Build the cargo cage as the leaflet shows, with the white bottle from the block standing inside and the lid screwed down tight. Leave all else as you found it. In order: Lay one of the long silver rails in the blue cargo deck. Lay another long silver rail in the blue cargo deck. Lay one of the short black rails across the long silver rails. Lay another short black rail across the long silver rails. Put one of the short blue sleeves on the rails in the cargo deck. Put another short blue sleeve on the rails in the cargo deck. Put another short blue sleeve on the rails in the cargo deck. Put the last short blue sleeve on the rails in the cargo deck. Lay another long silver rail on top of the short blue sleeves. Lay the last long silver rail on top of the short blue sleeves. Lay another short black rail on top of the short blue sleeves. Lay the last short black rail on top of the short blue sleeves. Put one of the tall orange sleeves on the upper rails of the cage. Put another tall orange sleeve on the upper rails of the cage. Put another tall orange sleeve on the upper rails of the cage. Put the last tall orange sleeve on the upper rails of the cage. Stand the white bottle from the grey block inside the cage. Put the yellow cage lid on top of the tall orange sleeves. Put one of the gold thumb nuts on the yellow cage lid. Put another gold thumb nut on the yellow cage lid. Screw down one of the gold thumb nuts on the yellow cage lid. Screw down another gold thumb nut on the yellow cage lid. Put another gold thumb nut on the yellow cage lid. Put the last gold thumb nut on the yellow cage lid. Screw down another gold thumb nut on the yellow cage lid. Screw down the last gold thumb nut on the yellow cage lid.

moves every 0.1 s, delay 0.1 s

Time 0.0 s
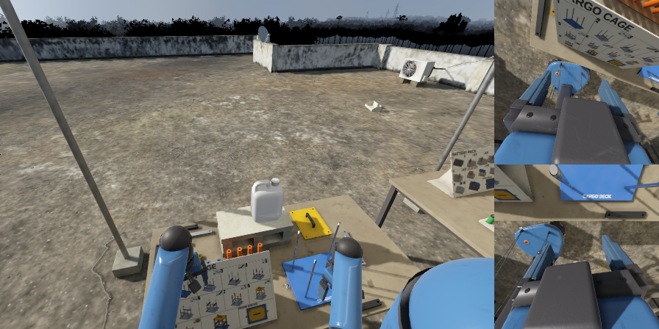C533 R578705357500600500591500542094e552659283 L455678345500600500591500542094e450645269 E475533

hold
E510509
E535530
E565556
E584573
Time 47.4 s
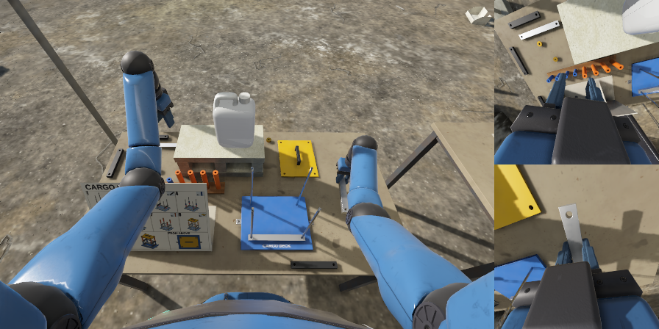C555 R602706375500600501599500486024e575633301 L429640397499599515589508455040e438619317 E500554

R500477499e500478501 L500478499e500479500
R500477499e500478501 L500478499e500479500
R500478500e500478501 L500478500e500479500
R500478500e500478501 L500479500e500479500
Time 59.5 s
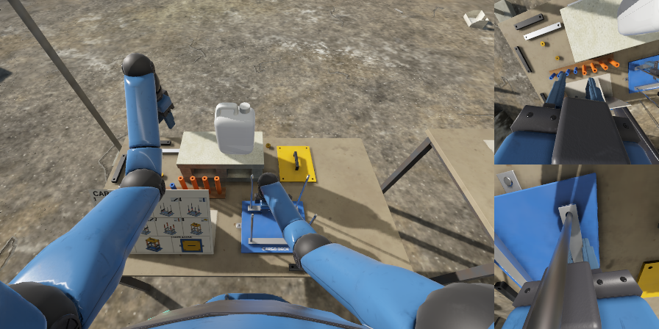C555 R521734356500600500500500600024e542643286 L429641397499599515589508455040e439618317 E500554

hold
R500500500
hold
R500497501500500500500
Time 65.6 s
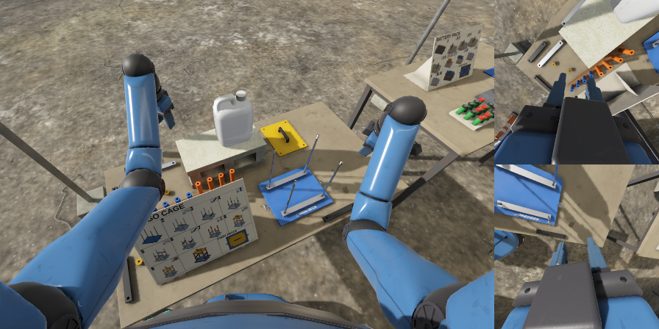C555 R602645372511594532558468574041e575638294 L429641397499599515589508455040e440618317 E500554

hold
hold
hold
hold
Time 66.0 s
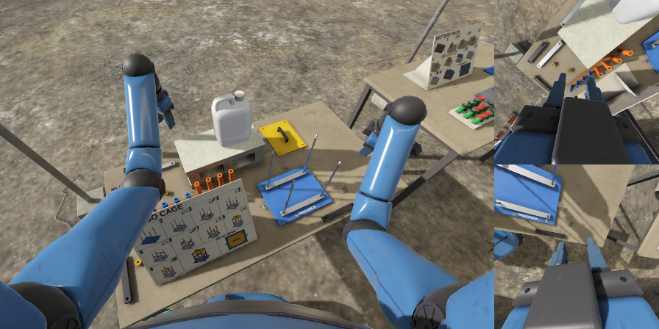C555 R602645372510594532559468575041e573638293 L429641397498599515589508455040e438618317 E500554

hold
hold
hold
L493506496500498500505
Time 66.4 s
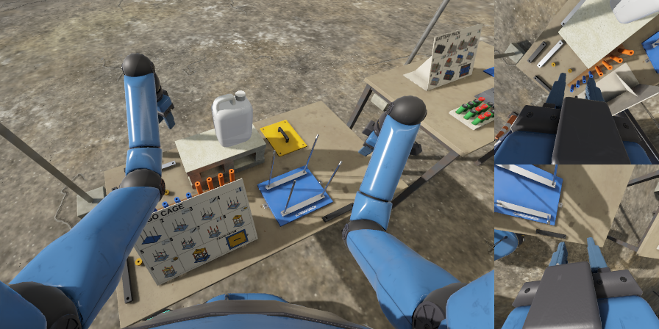C555 R602645372511594532558468575041e574638294 L429641397499599515589508455040e439618317 E500554

L484514492499497500500
L478519488499496500500
L475521486500495500500
L473525482499493500500
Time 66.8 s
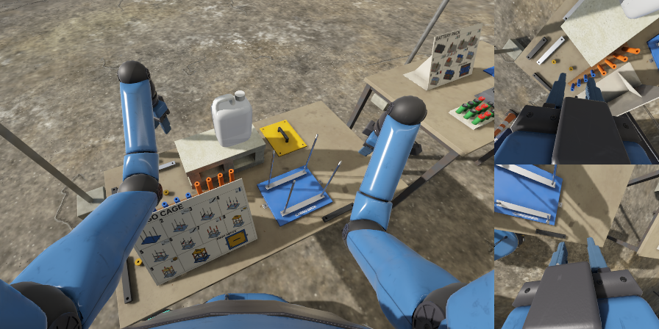C555 R602645372510594532559468575041e573638294 L423646394498599514591508458040e436621314 E500554

L471528479499493499500
L469530476499492499500
L468532472499492500500
L468532469498492500500
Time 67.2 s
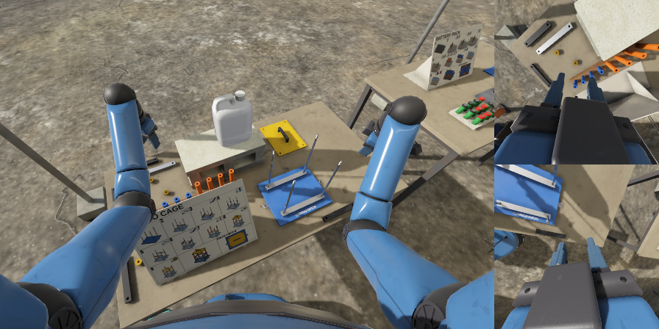C555 R602645372510594532559468575041e573638294 L410659385498599512595506468045e431629306 E500554

L470531468498491500500
L472531466499491500500
L473531464499491500500
L475531462498491500500
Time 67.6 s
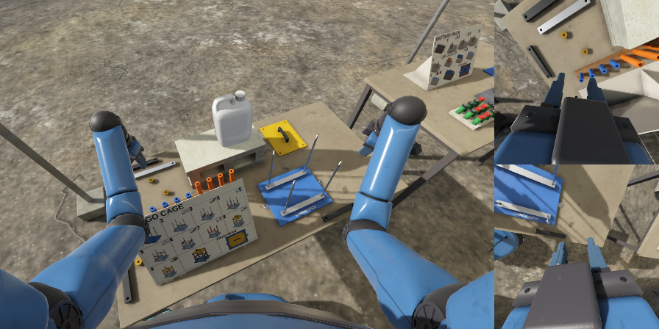C555 R602645372510594532558468575041e574638294 L397673371497599510598505481045e428637294 E500554

L478530461498491499500
L480529460499491499500
L481529458499491500500
L484528456498491500500
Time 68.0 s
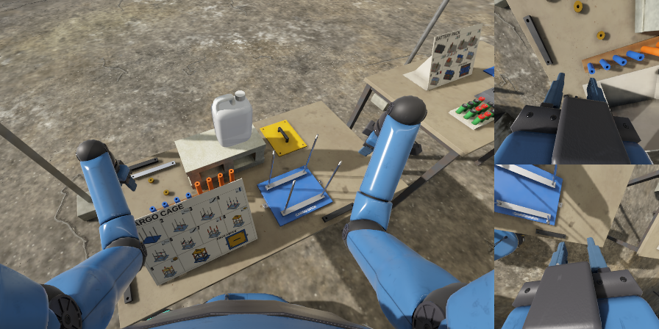C555 R602645372510594532559468575041e573638294 L387686354497600507600504495045e427644281 E500554

L487527455498490499500
L490527454499490499500
L492526453499490499500
L495525453498490500500
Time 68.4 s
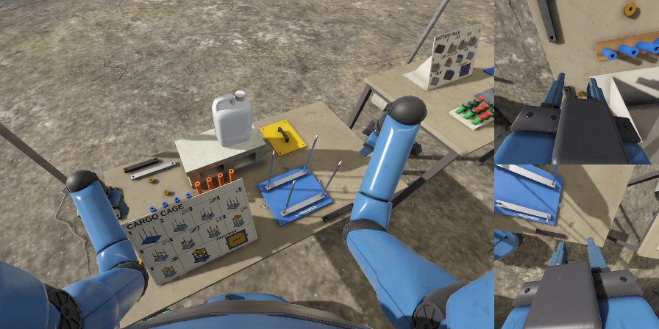C555 R602645372510594532559468575041e573638294 L381699334497600505600502509045e430650268 E500554

L498524452498490500500
L501523453498491499500
L504521455499491499500
L506518459499491499500
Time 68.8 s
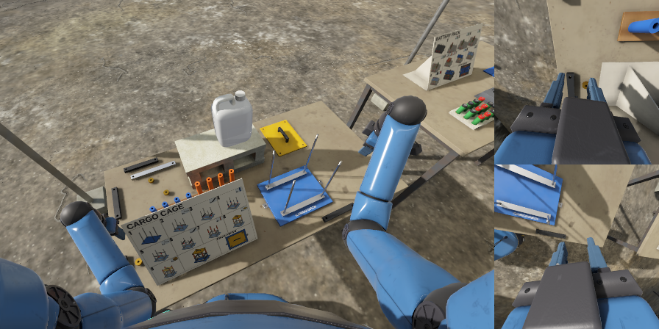C555 R602645372510594532559468575041e573638294 L379710313498600502597501524045e437653255 E500554

L507515464499492499500
L507512469499493499500
L507510474499494500500
L506507480499496500500
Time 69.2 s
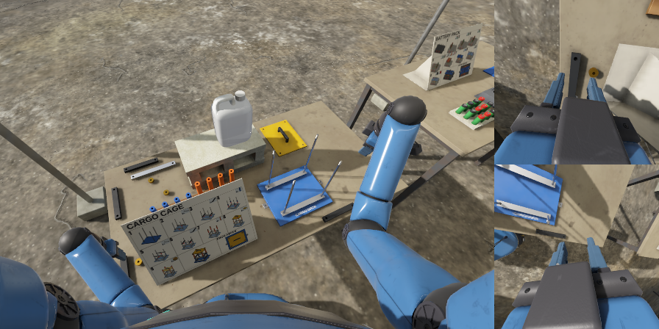C555 R602645372510594532559468575041e573638294 L382716299499600501594500535045e445654247 E500554

L505506485499497499500
L503504490499498500500
L502502494499499500500
L501500498500499500500
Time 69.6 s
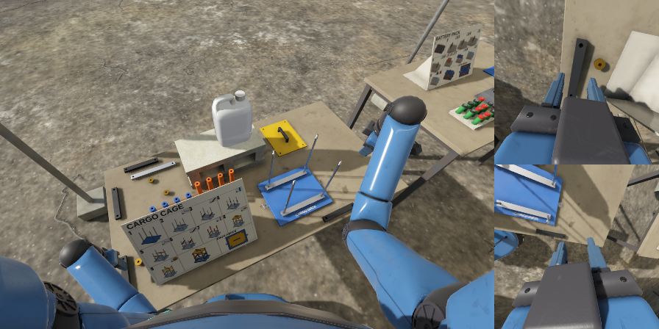C555 R602645372510594532559468575041e573638294 L384719290500600500591500541045e449654244 E500554

hold
hold
L500500500
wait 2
L500506501
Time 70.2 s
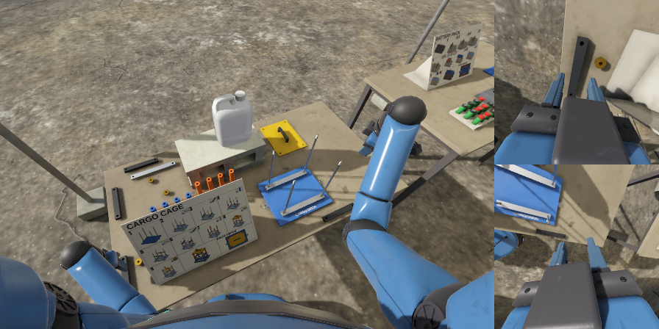C555 R602645372510594532559468575041e573638294 L385720289500600500591500542045e450654243 E500554

L500512501
L500517501500501500500
L499520502
L499522501
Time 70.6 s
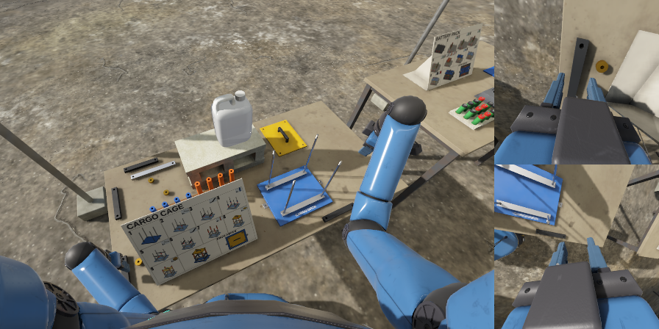C555 R602645372510594532559468575041e573638294 L385726290500600500591500541045e449654244 E500554

L500522500
L500519500500500500500
L500515500
L500510500
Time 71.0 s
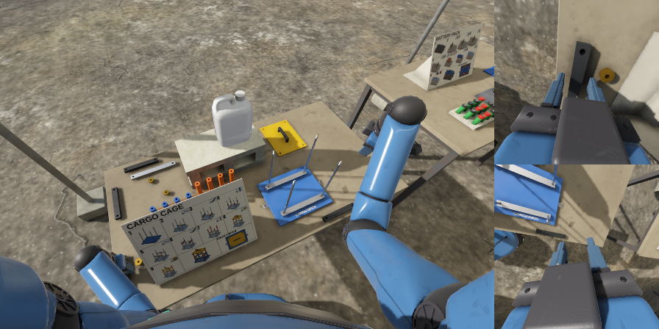C555 R602645372510594532559468575041e573638294 L384735290500600500591500541045e447654245 E500554

L500506500
L500503500
hold
hold
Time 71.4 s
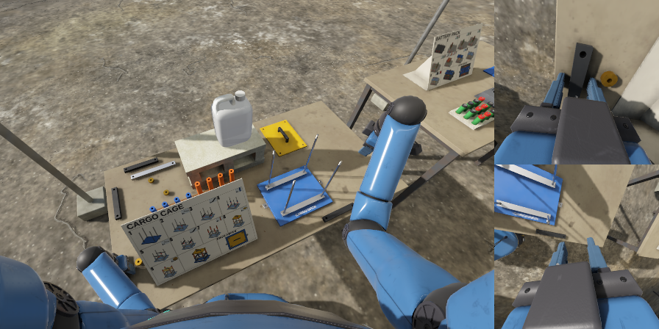C555 R602645372510594532559468575041e573638294 L384737290500600500591500541045e446654246 E500554

L500499500500500500460
L500500500500500500460
L500500500500500500460
hold
L500499500500500500461
hold
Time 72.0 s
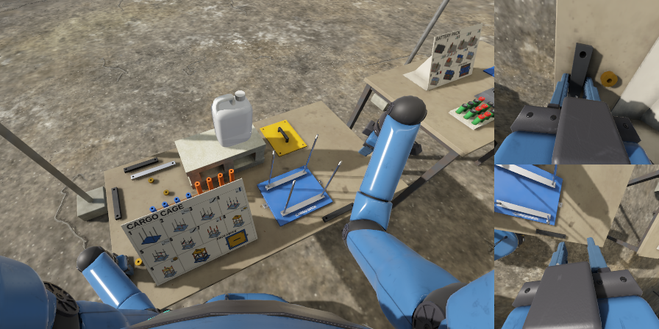C555 R602645372510594532559468575041e573638294 L384737290500600500591500541024e446654246 E500554

hold
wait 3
R501492504501500499500 L500490499
R503484508503500499500 L500478500
R505477512505500499500 L500471502
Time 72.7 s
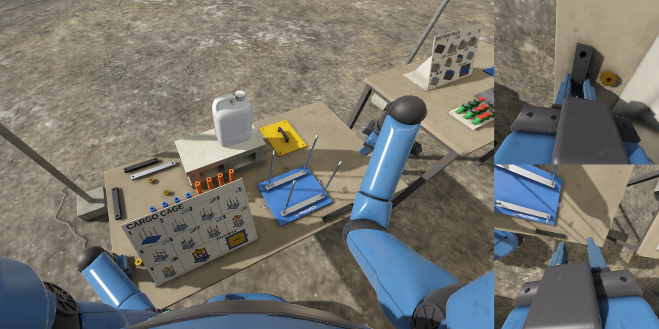C555 R602644373511594533558467574041e574637294 L384736290500600500591500541023e447654245 E500554

R506472513506500498500 L499468506499502499500
R506470514506500498500 L495469516499508498500
R505470514505500498500 L492473528498513498500
R503474512504500498500 L493477538497516498500
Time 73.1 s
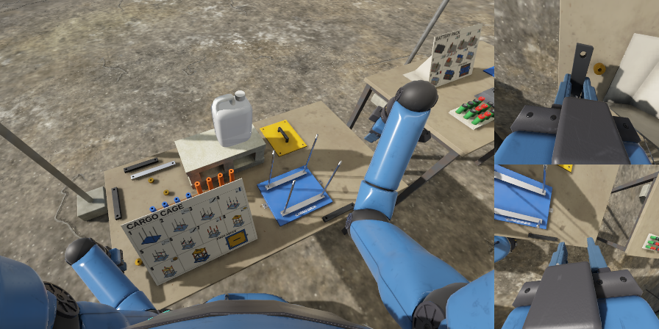C555 R604632379513591540557460571041e576633300 L383722294501600499593500536023e446654246 E500554

R502481508504500498500 L495478542497517497500
R501490504 L498476544498518497500
R501496501 L502475544499518498500
L507474543500518499500
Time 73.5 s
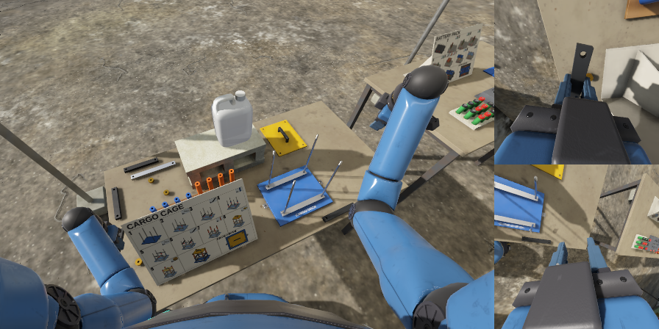C555 R606624382515588545556455569041e577629303 L382712311504600494599497511023e435653257 E500554

L511474543500518500500
L516475541501518501500
L520476540502518501500
L524479537502518501500
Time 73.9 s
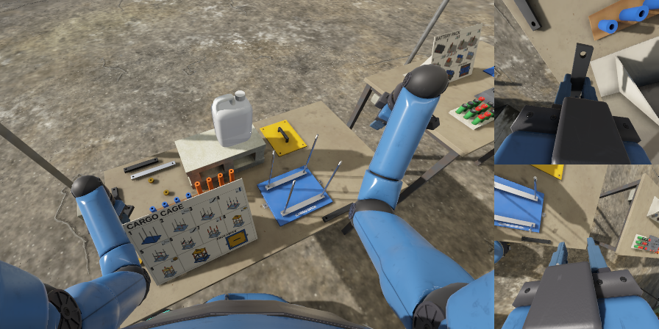C555 R606624382515588545556455569041e577629304 L386701331501600493598497483023e431649269 E500554

L528480535502518501500
L532482531503518501500
L533483529503518500500
L535484527502518499500
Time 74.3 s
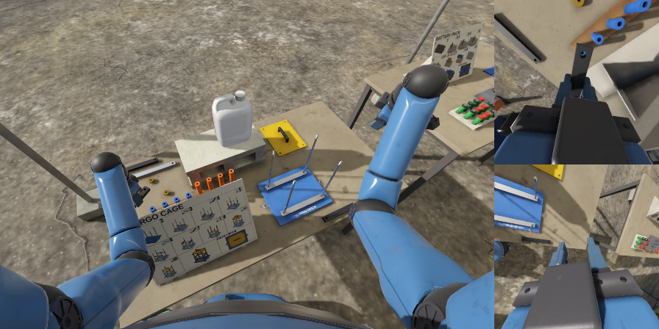C555 R606624382515588545556455569041e577629303 L398692346498600497590500456023e433647277 E500554

L535484527501518499500
L536484525500518499500
L537483524500518498500
L537482522499518497500
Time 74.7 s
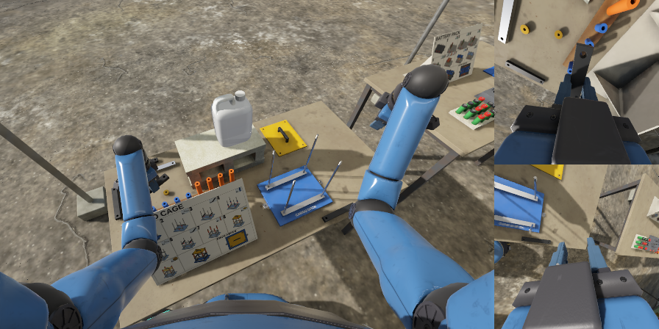C555 R606624382515588545556455569041e577629304 L414685358498600499574500433023e436645284 E500554

L537480521499518497500
L537479522501518498500
L537478524502518498500
L538478525502518498500
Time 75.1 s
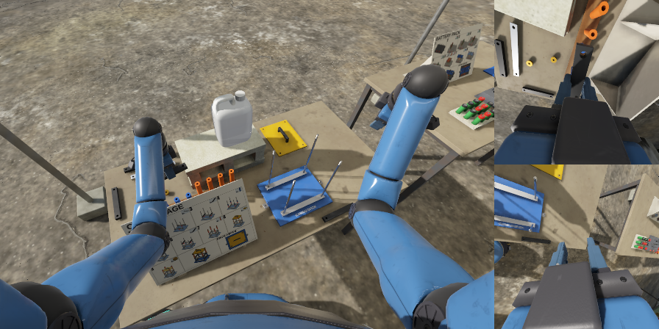C555 R606624382515588545556455569041e577629303 L430677368501600498553498415023e441640293 E500554

L538477525503518498500
L539476523504518498500
L541474521504518498500
L542474519504518498500
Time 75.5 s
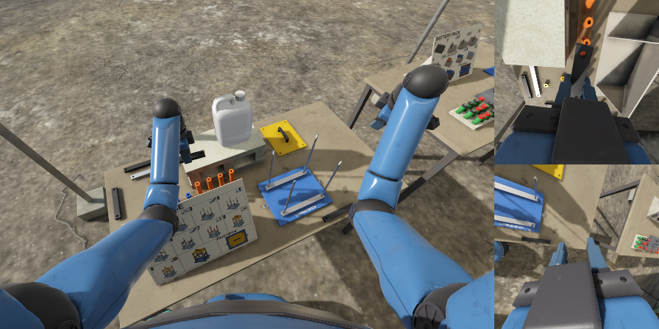C555 R606624382515588545556455569041e577629303 L447667379504600502527501404023e446634302 E500554

L543474517505518498500
L544475514505517498500
L545476511504517498500
L545478507503518499500
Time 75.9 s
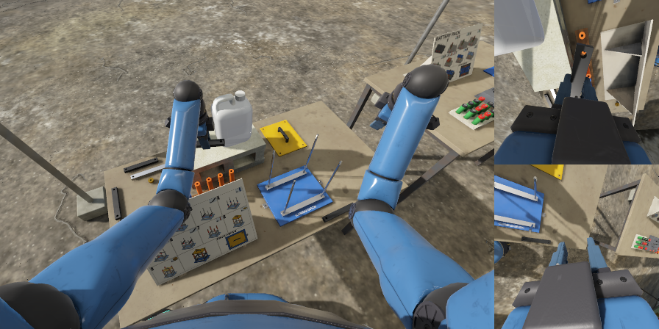C555 R606624382515588545556455569041e577629303 L467656387508599507500507400023e454628309 E500554

L546481503503518499500
L547485499503518500500
L547489496502518500500
L547494492500518501500
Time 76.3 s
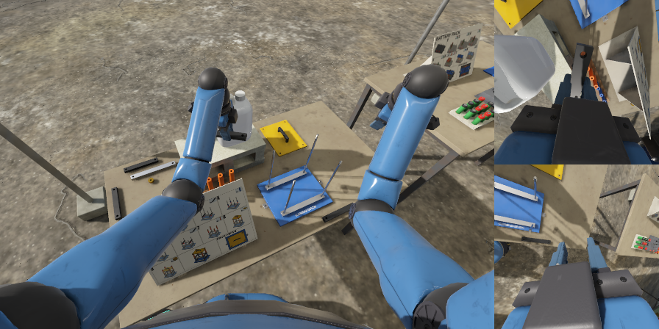C555 R606624382515588545556455569041e577629303 L487648388511599509473511404023e464622312 E500554

L548498490500518502500
L549504490501518502500
L550507490502518502500
L549510488501518502500
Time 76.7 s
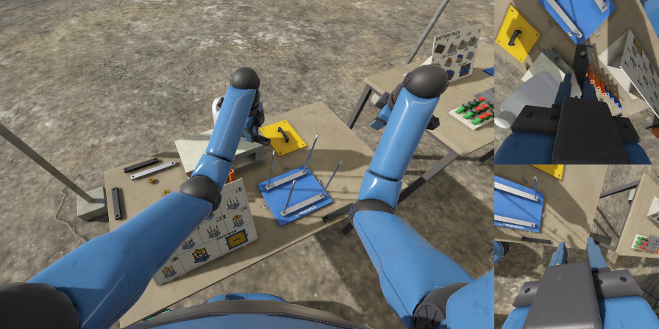C555 R606624382515588545556455569041e577629304 L509647385510599506447511416023e475618312 E500554

L547512486500518502500
L544513483500517503500
L540514481500516504500
L535512481499515504500
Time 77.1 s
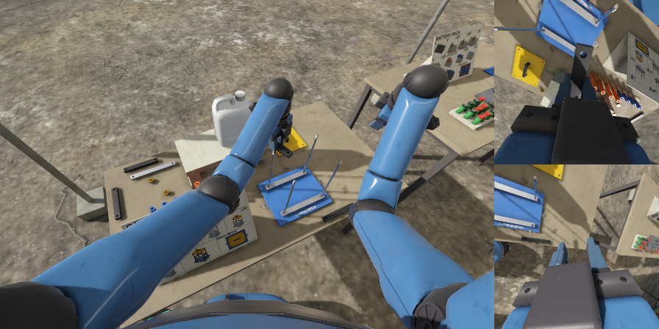C555 R606624382515588545556455569041e577629303 L529653379507600504426508433023e486614310 E500554

L530511481499513503500
L523509483499511502500
L519508486499509502500
L514506489499507502500
